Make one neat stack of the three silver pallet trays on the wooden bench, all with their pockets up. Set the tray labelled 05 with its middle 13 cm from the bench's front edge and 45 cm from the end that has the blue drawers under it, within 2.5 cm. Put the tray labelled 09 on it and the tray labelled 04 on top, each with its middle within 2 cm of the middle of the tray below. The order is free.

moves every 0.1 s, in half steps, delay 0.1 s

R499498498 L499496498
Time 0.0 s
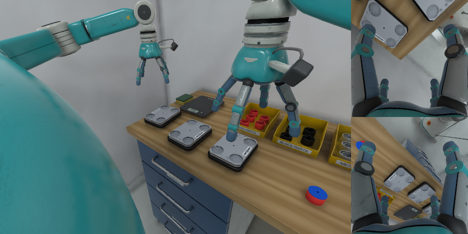C530 R534541318500600500427500568126t500427623i572500623m500572623r428500623e571513262 L478546411500600500573500432126t500573623i573500623m500427623r427500623e408506400

Rt500497499i503500499m500503499r497500499
Rt500488494i513500494m500513494r487500494
Rt500477485i524500485m500524485r476500485
Rt500474480i527500479m500527479r473500479
Rt500480482i520500481m500520481r480500481
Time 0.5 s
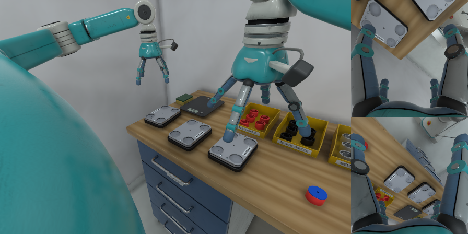C530 R534541318500600500427500568126t500410613i590500614m500590614r410500614e571513262 L478546411500600500573500432126t500573623i573500623m500427623r427500623e408506400

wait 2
L497498499
Ri503500497m500503497r497500497
R498498501t500504505i499500501m500499501r501500501
R499500507t500504504e499488503
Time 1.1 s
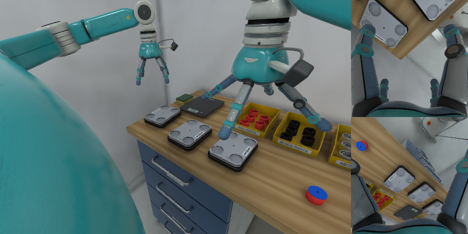C530 R534541318500600500427500568126t500395599i602500603m500602603r398500603e571513262 L478546411500600500573500432126t500573623i573500623m500427623r427500623e408506400

R502506514t500504504e498482501
R506512522t500501501i495500504m500495504r505500504e497484503
R507518530i501500500m500501500r499500500e493482510
R507524539e489482518
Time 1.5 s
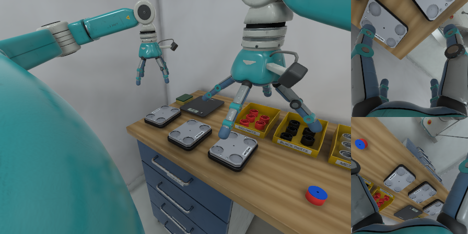C530 R535543321500600500427500568126t500400604i599500606m500599606r401500606e571511262 L478546411500600500573500432126t500573623i573500623m500427623r427500623e408506400

R508530547e489484518
R512534550e487496524
R513538553
R515540557
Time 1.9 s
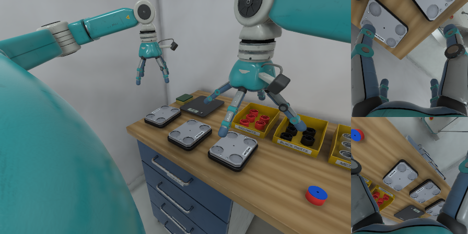C530 R537549331500600500427500568126t500399604i599500606m500599606r401500606e568508267 L478546411500600500573500432126t500573623i573500623m500427623r427500623e408506400

R515542561
R516546563
R516544563
R517542565
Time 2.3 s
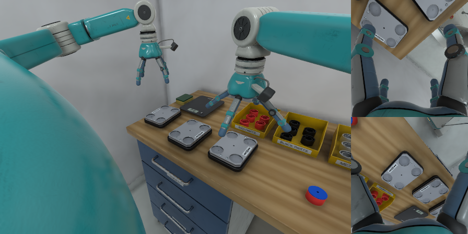C530 R541559344499600499427500568126t500399604i599500606m500599606r401500606e562513276 L478546411500600500573500432126t500573623i573500623m500427623r427500623e408506400

R517542565
R514546560
R513550551
R513552543502502499500
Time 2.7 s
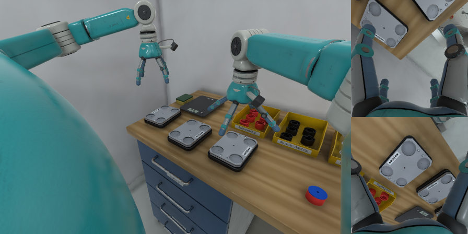C530 R545569358499600499427500568126t500399604i599500606m500599606r401500606e552517286 L478546411500600500573500432126t500573623i573500623m500427623r427500623e408506400

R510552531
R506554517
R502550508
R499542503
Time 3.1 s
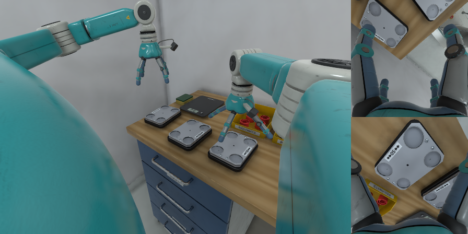C530 R547582365499600500427500569126t500399604i599500606m500599606r401500606e543523293 L478546411500600500573500432126t500573623i573500623m500427623r427500623e408506400

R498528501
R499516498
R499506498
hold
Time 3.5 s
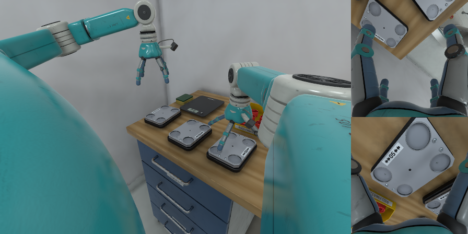C530 R547589366500600500427500569126t500399604i599500606m500599606r401500606e540527294 L478546411500600500573500432126t500573623i573500623m500427623r427500623e408506400

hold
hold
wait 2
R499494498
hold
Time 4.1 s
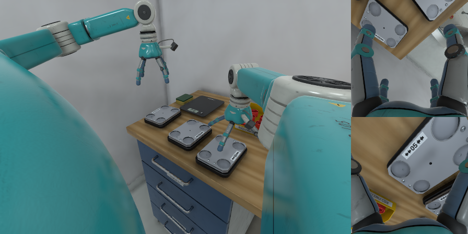C530 R547589366500600500427500569126t500399604i599500605m500599605r401500605e540527294 L478546411500600500573500432126t500573623i573500623m500427623r427500623e408506400

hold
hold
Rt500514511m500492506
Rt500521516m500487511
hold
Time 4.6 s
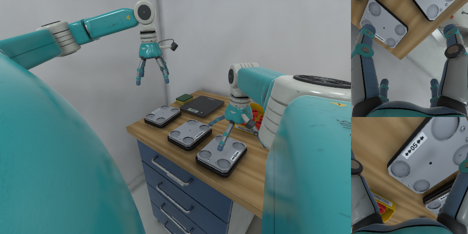C530 R547589366500600500427500569126t500407610i599500605m500595609r401500605e540527294 L478546411500600500573500432126t500573623i573500623m500427623r427500623e408506400

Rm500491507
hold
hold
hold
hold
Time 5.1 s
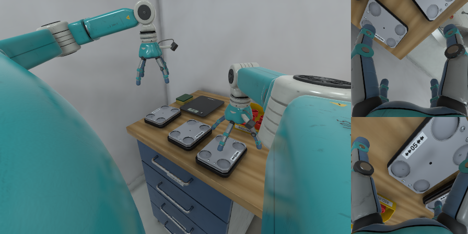C530 R547589366500600500427500569126t500420620i599500605m500585617r401500605e540527294 L478546411500600500573500432126t500573623i573500623m500427623r427500623e408506400

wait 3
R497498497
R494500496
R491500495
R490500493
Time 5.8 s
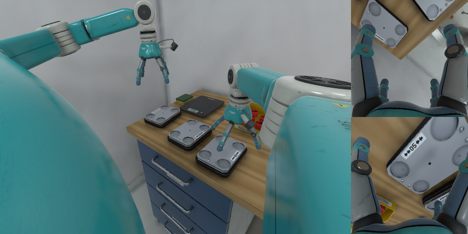C530 R547589365500600500427500569126t500420620i599500605m500584617r401500605e541527294 L478546411500600500573500432126t500573623i573500623m500427623r427500623e408506400

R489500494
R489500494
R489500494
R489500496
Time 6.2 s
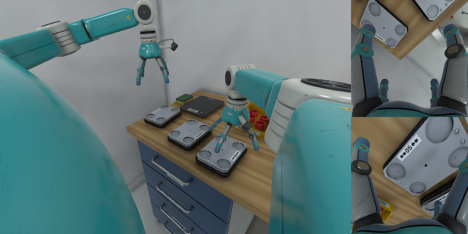C530 R544590365500600500427500569126t500420620i599500605m500584617r401500605e542528293 L478546411500600500573500432126t500573623i573500623m500427623r427500623e408506400

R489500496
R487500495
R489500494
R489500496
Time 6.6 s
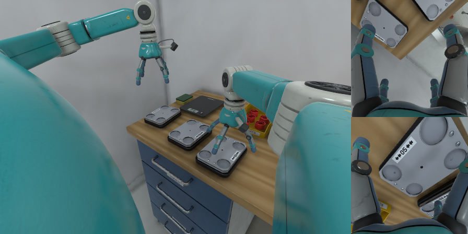C530 R542591364500600500427500569126t500420620i599500605m500584617r401500605e543529292 L478546411500600500573500432126t500573623i573500623m500427623r427500623e408506400

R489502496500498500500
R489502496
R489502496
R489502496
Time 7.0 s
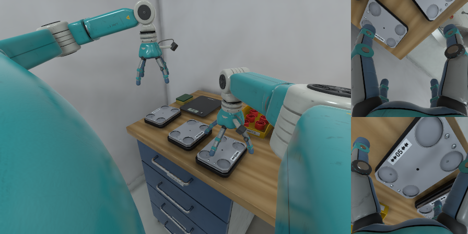C530 R540591363500600500427500568126t500420620i599500605m500584617r401500605e544529291 L478546411500600500573500432126t500573623i573500623m500427623r427500623e408506400

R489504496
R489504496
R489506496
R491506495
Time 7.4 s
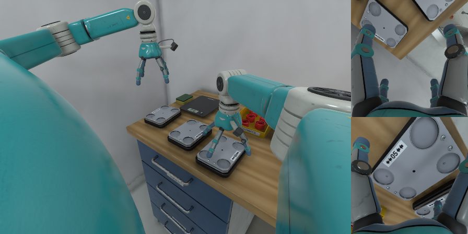C530 R538593363500600500427500568126t500420620i599500605m500584617r401500605e544530291 L478546411500600500573500432126t500573623i573500623m500427623r427500623e408506400

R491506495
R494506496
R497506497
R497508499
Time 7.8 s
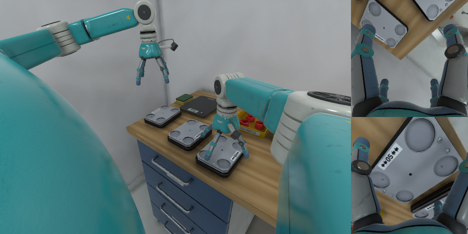C530 R537595362500600500427500568126t500420620i600500605m500584617r400500605e544532291 L478546411500600500573500432126t500573623i573500623m500427623r427500623e408506400

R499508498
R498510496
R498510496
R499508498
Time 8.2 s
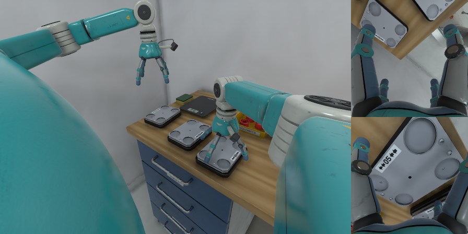C530 R537597362500600500427500568126t500420620i600500605m500584617r400500605e543533291 L478546411500600500573500432126t500573623i573500623m500427623r427500623e408506400

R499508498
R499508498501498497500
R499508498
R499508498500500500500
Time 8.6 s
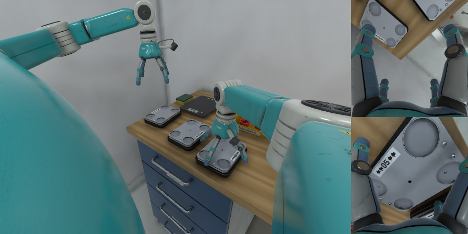C530 R537600362500600500426500568126t500420620i600500605m500584617r400500605e543534291 L478546411500600500573500432126t500573623i573500623m500427623r427500623e408506400

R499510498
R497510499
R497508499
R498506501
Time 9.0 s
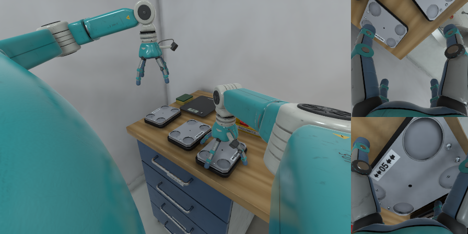C530 R537602362500600500426500568126t500420620i600500605m500584617r400500605e542536291 L478546411500600500573500432126t500573623i573500623m500427623r427500623e408506400

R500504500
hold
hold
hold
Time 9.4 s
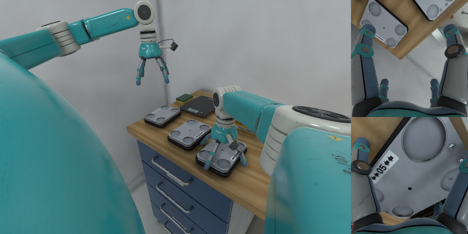C530 R537604362500600500426500568126t500420620i600500605m500584617r400500605e541536291 L478546411500600500573500432126t500573623i573500623m500427623r427500623e408506400

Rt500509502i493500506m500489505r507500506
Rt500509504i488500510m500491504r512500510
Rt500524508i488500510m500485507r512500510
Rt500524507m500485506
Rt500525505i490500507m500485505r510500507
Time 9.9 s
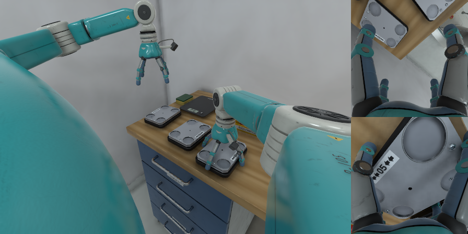C530 R537604362500600500426500568126t500432625i592500611m500575622r408500611e541536291 L478546411500600500573500432126t500573623i573500623m500427623r427500623e408506400

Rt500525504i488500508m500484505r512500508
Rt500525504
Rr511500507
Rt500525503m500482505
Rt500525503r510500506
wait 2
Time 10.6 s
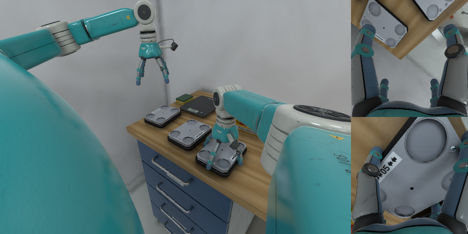C530 R537603362501600499427501568123t500438627i591500613m500574623r410500613e541536291 L478546411500600500573500432126t500573623i573500623m500427623r427500623e408506400

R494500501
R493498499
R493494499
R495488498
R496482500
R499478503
